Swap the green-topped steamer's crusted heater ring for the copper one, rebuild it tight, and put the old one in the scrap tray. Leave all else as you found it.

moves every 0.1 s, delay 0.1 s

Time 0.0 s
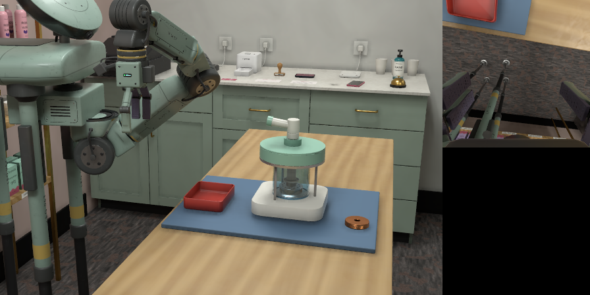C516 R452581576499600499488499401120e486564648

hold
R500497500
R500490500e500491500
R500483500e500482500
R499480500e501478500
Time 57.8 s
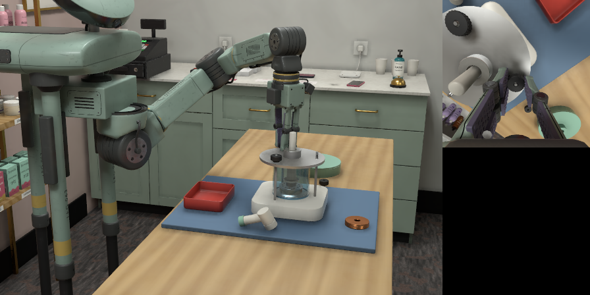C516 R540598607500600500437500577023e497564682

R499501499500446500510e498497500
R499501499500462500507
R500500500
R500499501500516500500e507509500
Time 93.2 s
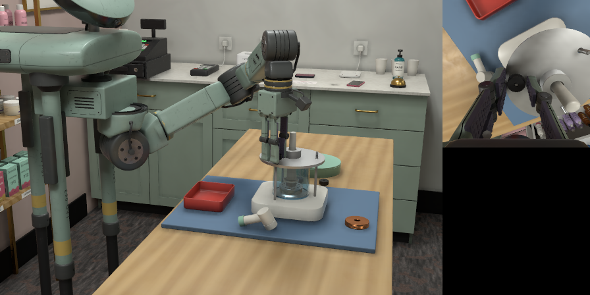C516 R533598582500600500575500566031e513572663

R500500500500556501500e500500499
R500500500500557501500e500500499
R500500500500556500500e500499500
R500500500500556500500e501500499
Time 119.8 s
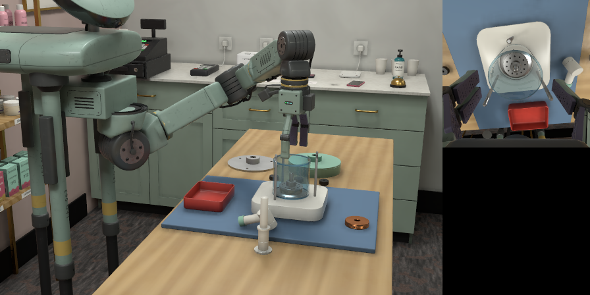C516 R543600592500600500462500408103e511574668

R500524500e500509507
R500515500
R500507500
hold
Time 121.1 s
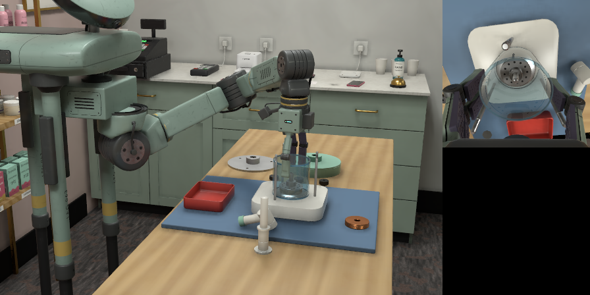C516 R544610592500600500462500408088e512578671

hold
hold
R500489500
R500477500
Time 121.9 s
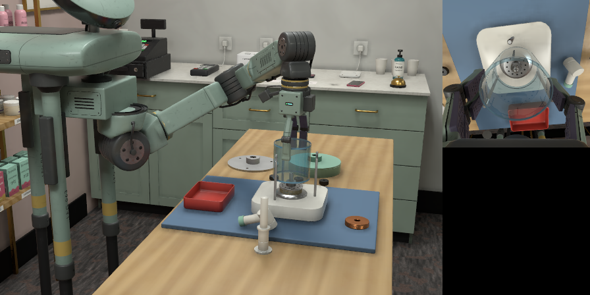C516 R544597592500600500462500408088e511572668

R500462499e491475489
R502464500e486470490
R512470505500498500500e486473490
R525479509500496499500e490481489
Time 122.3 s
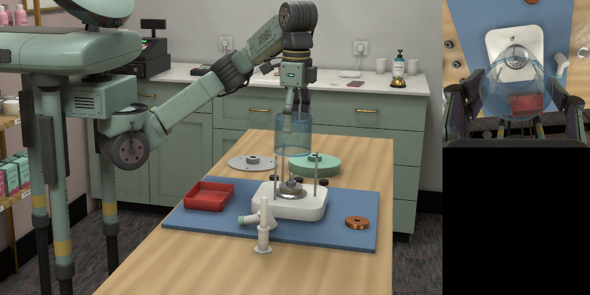C516 R544581592500600500462500408088e507562663

R539490512499494499500e498491487
R546500514500493499500e504499485
R548508515500493500500e509504484
R546516514501493499500e511509486
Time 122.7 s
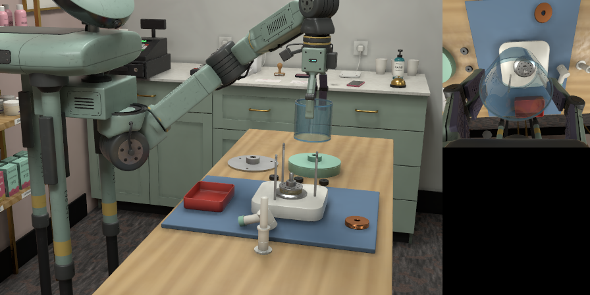C516 R558576597500600499469499405088e506557657

R543525514501493499500e513514490
R539533512500494499500e513518495
R533541511500495499500e512521502
R526545508500496499500e511522506
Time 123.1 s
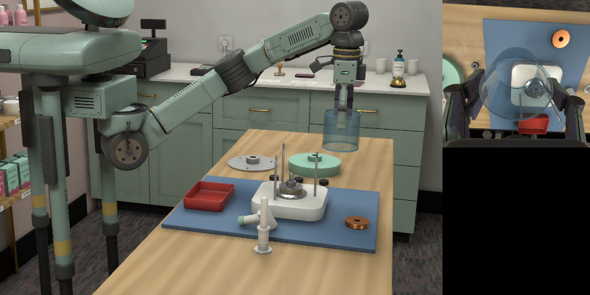C516 R576585603499600500478500402088e511563652

R520549506e509523511
R514549504500498500500
R508547503
R504542502
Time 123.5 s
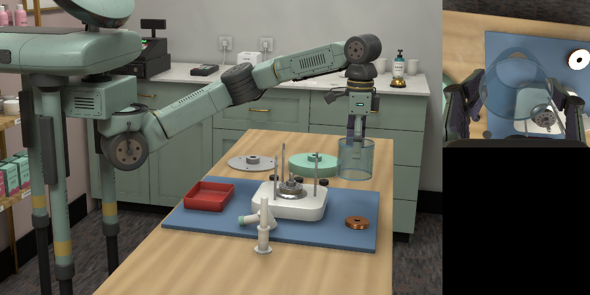C516 R585605606500600500483500402088e515572656

R502528501
R500516500
R500506500
hold
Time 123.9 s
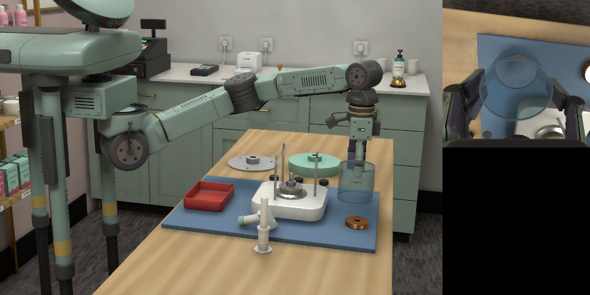C516 R587618607500600500483500401088e517578660

hold
R500500499500500500515
hold
hold
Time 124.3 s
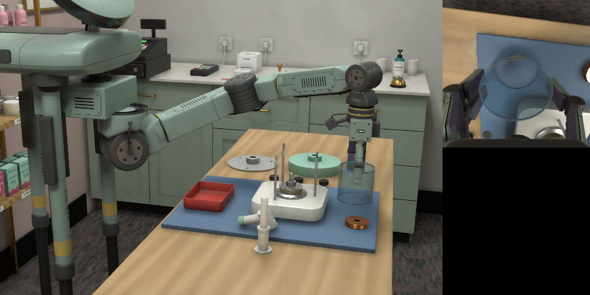C516 R587619607500600500483500401090e517578660

hold
hold
hold
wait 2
R500489500
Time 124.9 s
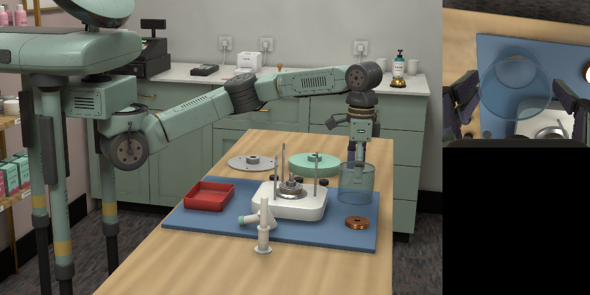C516 R587619606500600500483500401103e517578660

R499478500
R498469500
R495465499500501500460
R484463495500502500460
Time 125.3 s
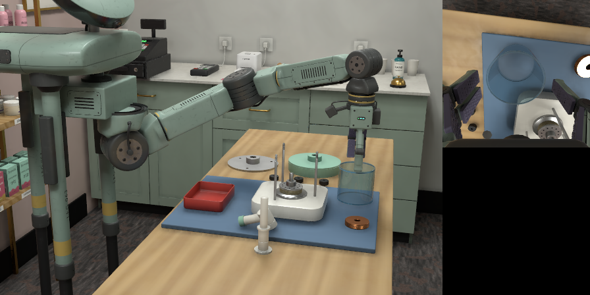C516 R586609607500600500483500401103e516575658

R472464490500504500460
R463470488500506500460
R458475487500507500460
R455481486500506500460
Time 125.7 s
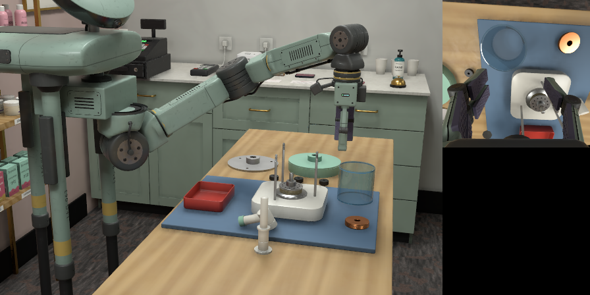C516 R574595602501600500476500403078e512567658

R453487486500506501463
R452494485500507501500e488490513
R454499485500507501500
R461502488500506501500
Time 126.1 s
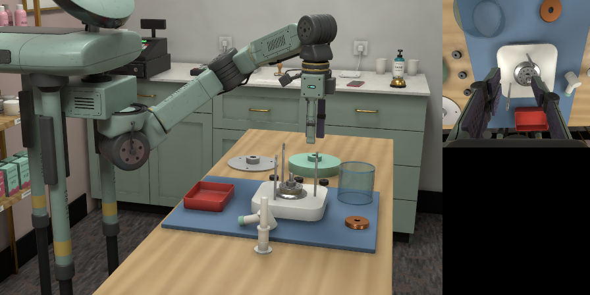C516 R554590596501600500467501406041e506562665

R471505491500505501500
R484505495
hold
hold
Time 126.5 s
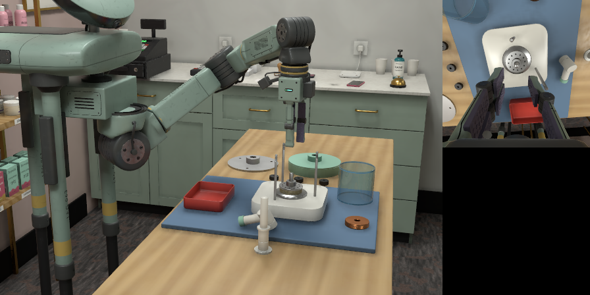C516 R543591592501600500462501408036e504561668

hold
R500509499500500501500
R500519499
R501526499
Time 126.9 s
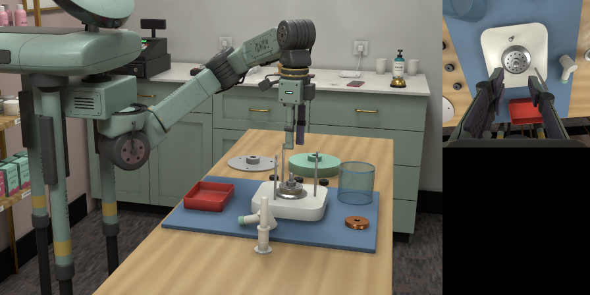C516 R543594592500600500462500408036e505562668

R501528500
R500530500
R500530500e502511509
R500528500e502510507
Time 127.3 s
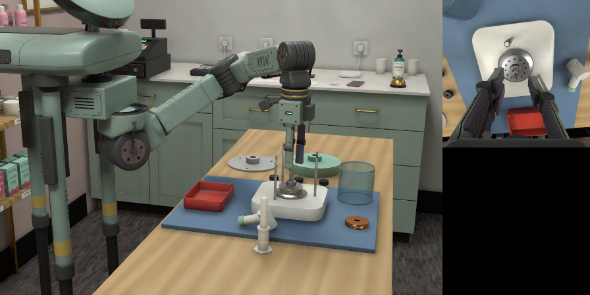C516 R544606592500600500462500408036e507567671

R499526501e502510507
R499520500e502509505
R500513500e502506503
R500506500e501502501
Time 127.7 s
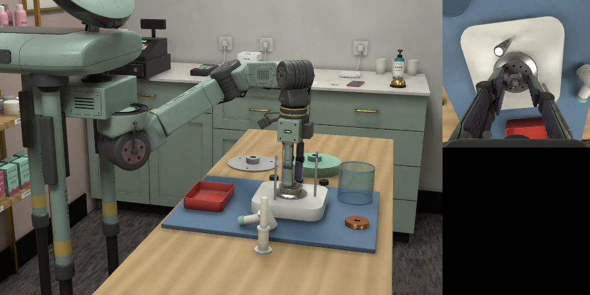C516 R543616592500600500462500408036e508571673

hold
hold
R500499500499500501476
hold
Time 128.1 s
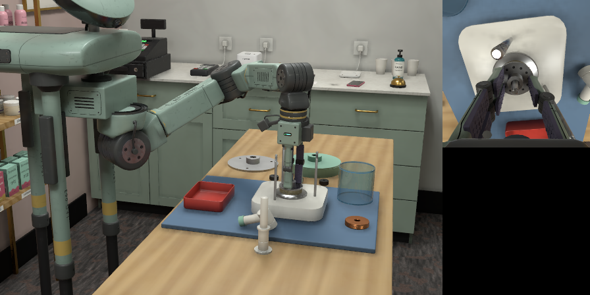C516 R543617592500600500462500408036e508572674

R500500500500500500500
hold
hold
hold
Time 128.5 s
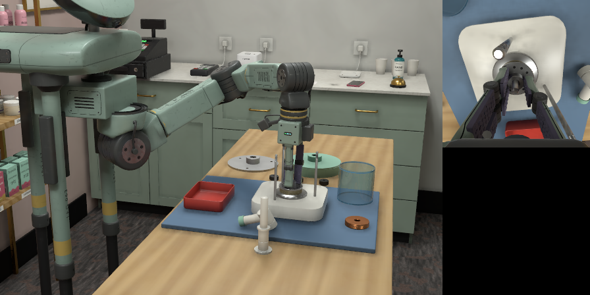C516 R543617592499600500462500408022e508572674

hold
hold
hold
hold
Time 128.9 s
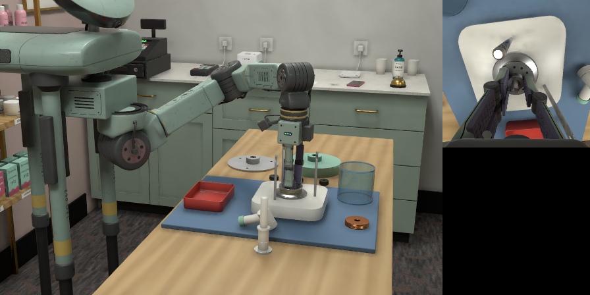C516 R543617592499600500462500408021e508572674

R500489500
R500477500
R500466500
R500463500
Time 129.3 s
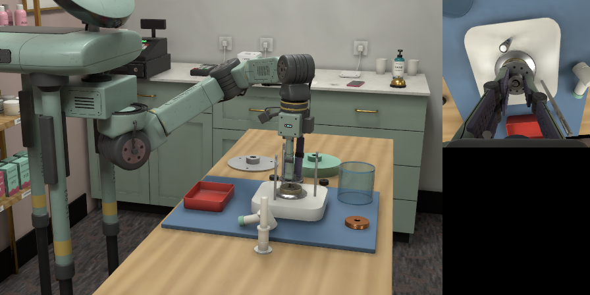C516 R543611592499600500462499408021e507570673

R500461499
R501462501
R501464505e493484493
R501469511e491486498
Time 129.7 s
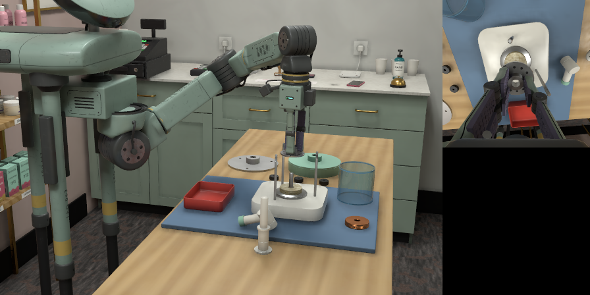C516 R544594593499600500462499408021e506564669

R501476526e488492511
R503487540e487501524
R504501548e485508533
R503515547
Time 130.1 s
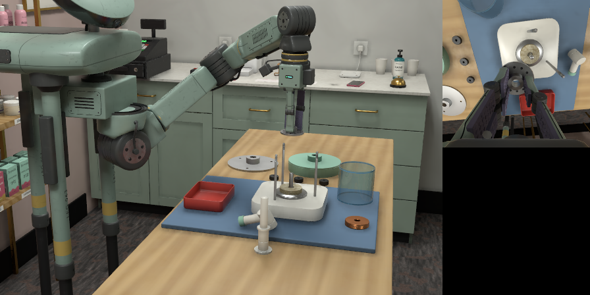C516 R544586605500600499462499408021e501561673

R502528542
R502537535500499501500
R502543527
R501546520
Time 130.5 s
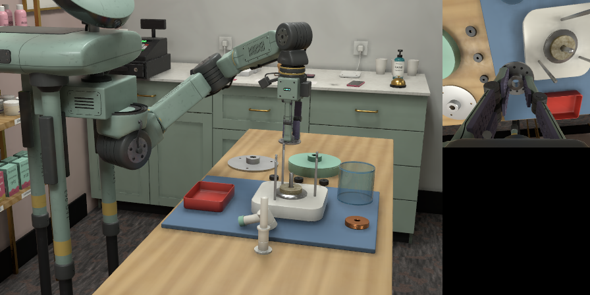C516 R545599622499600499463499407021e495569688

R501549514e494523519
R500549509
R500546506
R500540503
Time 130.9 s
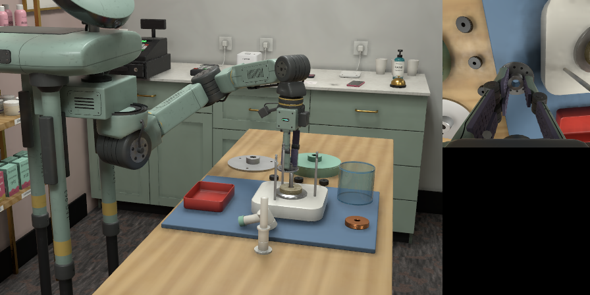C516 R545620628499600499463499407021e493580697

R500528501
R499517500
R500506500
R500501500
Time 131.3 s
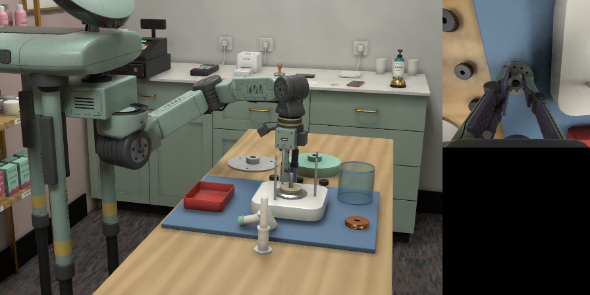C516 R545631628499600499463499407021e493587699

hold
hold
R500500500500500500515
hold
hold
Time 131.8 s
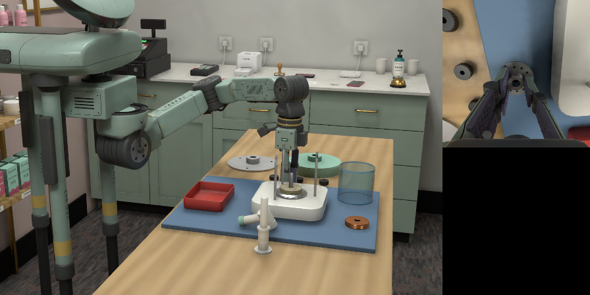C516 R545631628499600499463499407025e493587700

hold
hold
hold
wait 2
R500489500
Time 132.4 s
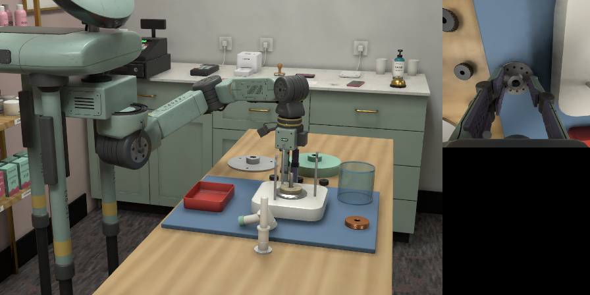C516 R545631628499600499463499407037e493587700

R500475500
R500461499
R500455499500500500527
R500449496
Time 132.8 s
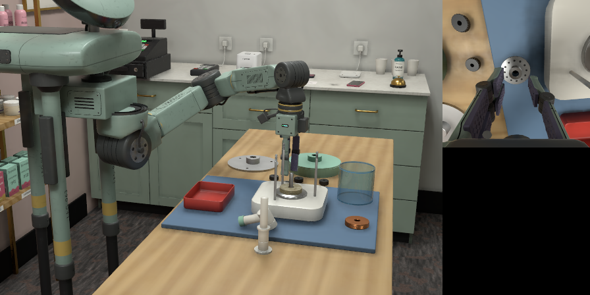C516 R545619628499600499463499407036e493582698

R500448492e502471483
R500449485e504470478
R499453477e507472473
R498467465e512478470
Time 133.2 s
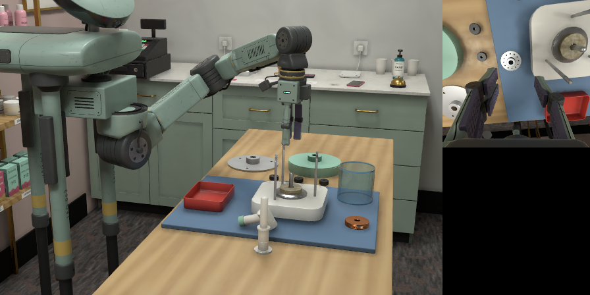C516 R545597623499600499463499407059e494571691

R497482455501501500500e515483467
R497496449e517488466
R497504448
R497506456
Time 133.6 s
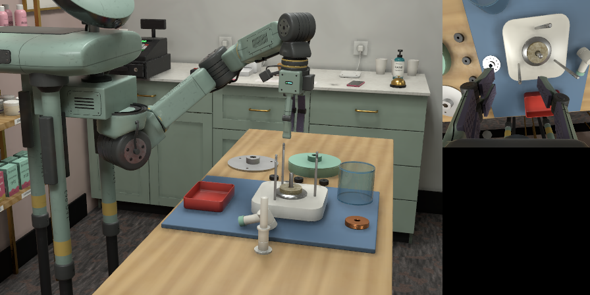C516 R544590604499600500462500408063e500563677

R498505466
R499503482499500499500
hold
hold
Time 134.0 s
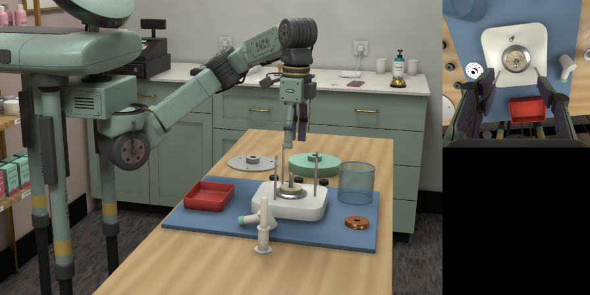C516 R544592592499600500462500408063e505562667

hold
R500511500
R500522500
R501530500
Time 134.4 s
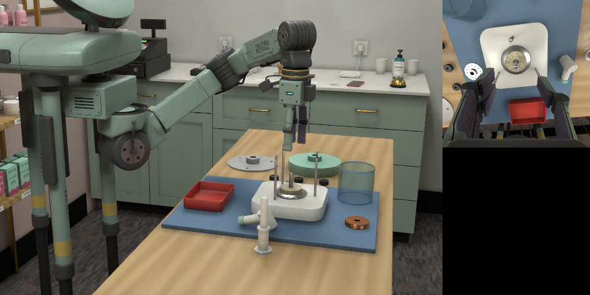C516 R543595592500600500462500408063e505563668

R500533500e503511508
R500534500
R500533500
R500533500
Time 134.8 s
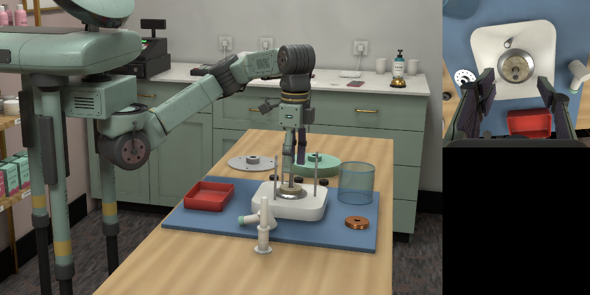C516 R544609592500600500462500408063e506568672

R500530500
R500522500
R500514500
R500507500
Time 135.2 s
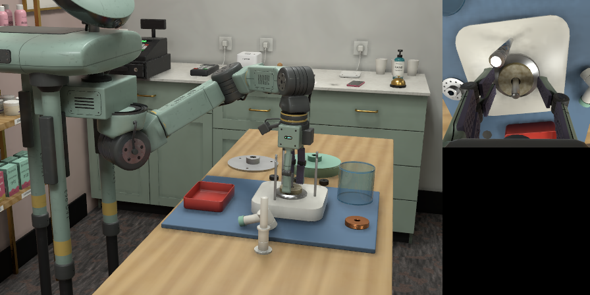C516 R544620592499600500462500408064e508573674

hold
hold
R500499500500500500476
hold
hold
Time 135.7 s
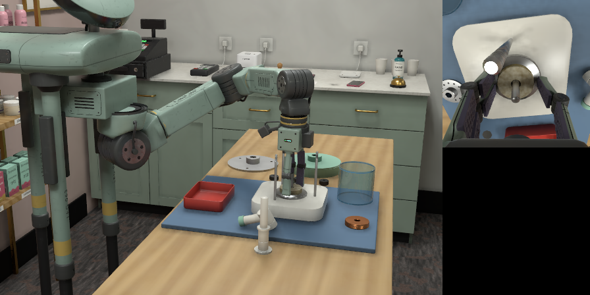C516 R544621592500600500462500408063e508574674

hold
hold
hold
hold
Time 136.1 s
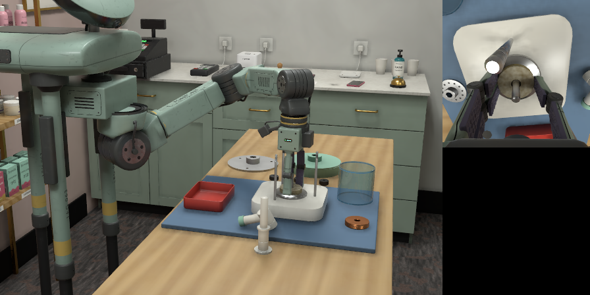C516 R544621592500600500462500408052e508574674

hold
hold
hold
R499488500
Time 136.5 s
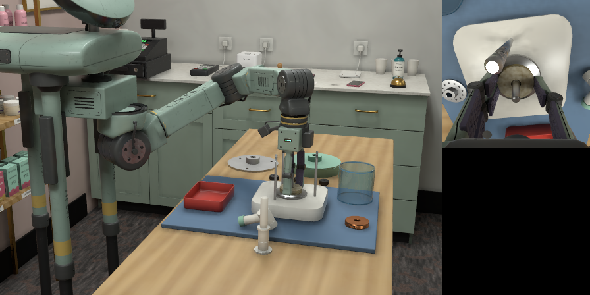C516 R544621592500600500462500408052e508574674

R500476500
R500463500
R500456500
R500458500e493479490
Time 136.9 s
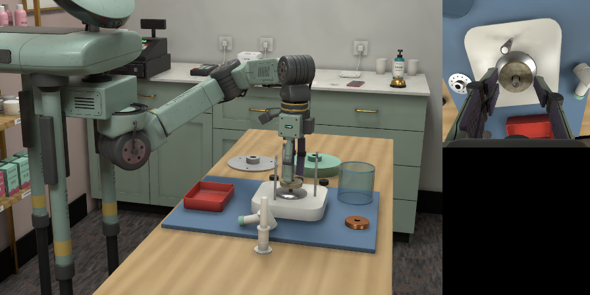C516 R544610592500600499462499408053e508571673

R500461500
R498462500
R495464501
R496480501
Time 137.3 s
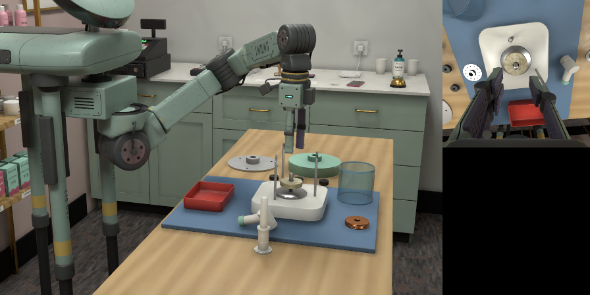C516 R543593593500600500462499408039e505563669

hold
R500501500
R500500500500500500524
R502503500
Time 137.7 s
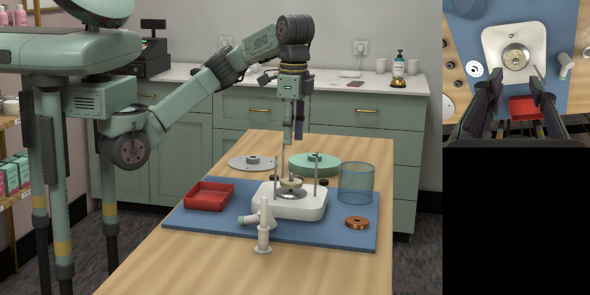C516 R542590593500600500462500408039e504561668

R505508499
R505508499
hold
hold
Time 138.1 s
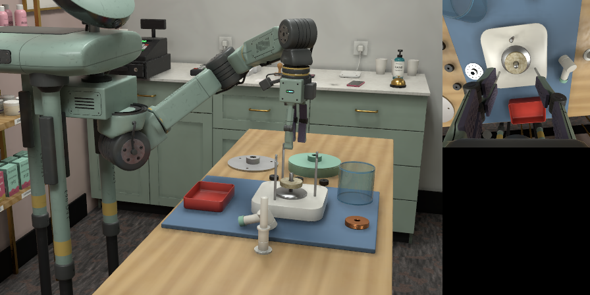C516 R544592592500600500462500408063e505562668

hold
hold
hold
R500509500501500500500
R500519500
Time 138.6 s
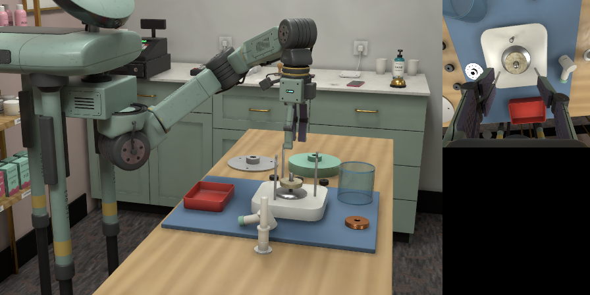C516 R544592592500600500462500408063e505562668

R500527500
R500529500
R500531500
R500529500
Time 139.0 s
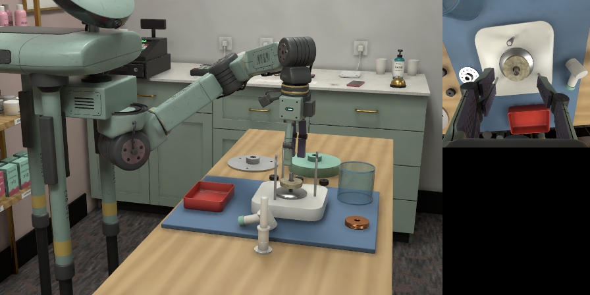C516 R544604592500600501462500408063e506566670

R500528500
R500525500e501508506
R500518500
R500512500
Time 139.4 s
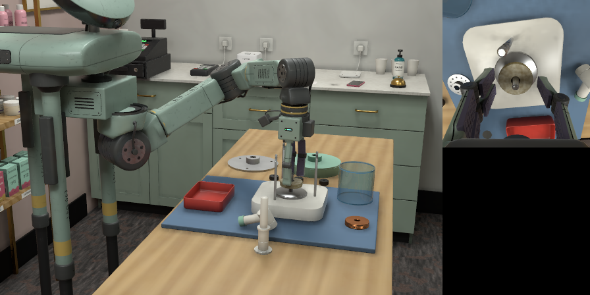C516 R544615592500600501462500407063e508571673

R500506500
hold
hold
R500500500500500499477
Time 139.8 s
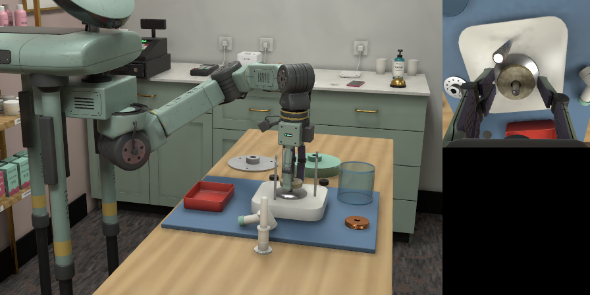C516 R544618592500600500462500407064e508572673

hold
R500500500500500500500
hold
hold
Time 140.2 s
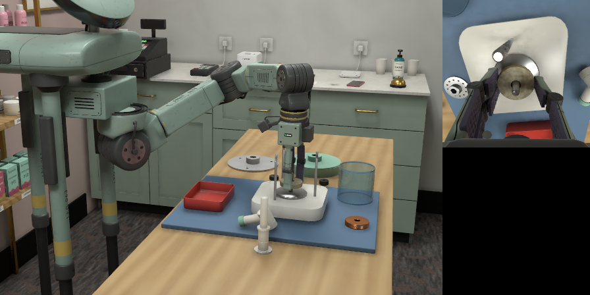C516 R544618592500600500462501407053e508572674

hold
hold
hold
hold
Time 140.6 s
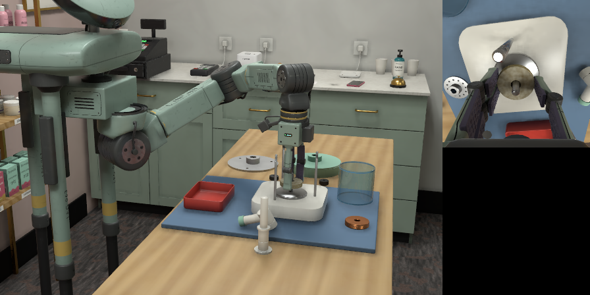C516 R544618592500600500462500407052e508572673

R500500500
hold
hold
R500498500
R500497500
R500495500
R500494500
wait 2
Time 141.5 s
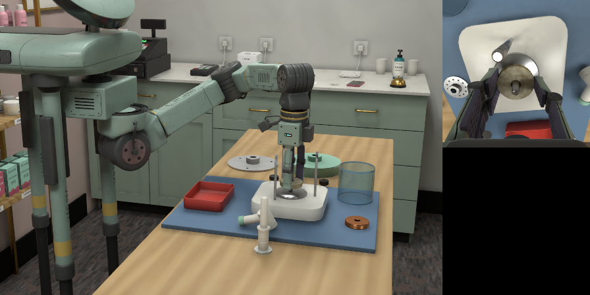C516 R544618592500600501462500407051e508572673

hold
R500494500
R500492500
hold
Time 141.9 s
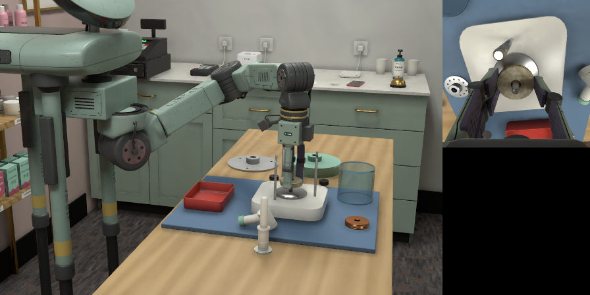C516 R544617592500600501462500407051e508572673

hold
R500492500
hold
hold
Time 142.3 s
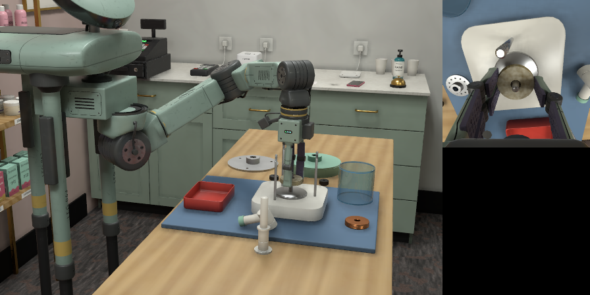C516 R544615592500600501462500407051e508572673

R500491500
R500485500
R500482500
R500482500
